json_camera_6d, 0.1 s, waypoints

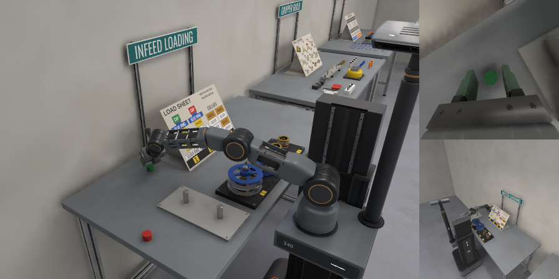R -269 91 1449, -34 46 82, 81 -29 50, 49. Base. Camera 824, -1 -88 -48
{"arm": {"position": [-0.269, 0.091, 1.449], "rotation": [-0.472, -0.837, 0.278, 0.814, -0.293, 0.501], "gripper": 0.049}, "base": [0.000, 0.000, 0.000]}

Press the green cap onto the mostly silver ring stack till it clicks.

{"arm": {"position": [-0.269, 0.100, 1.454], "rotation": [-0.468, -0.837, 0.282, 0.817, -0.289, 0.499], "gripper": 0.049}, "base": [0.000, 0.000, 0.001]}
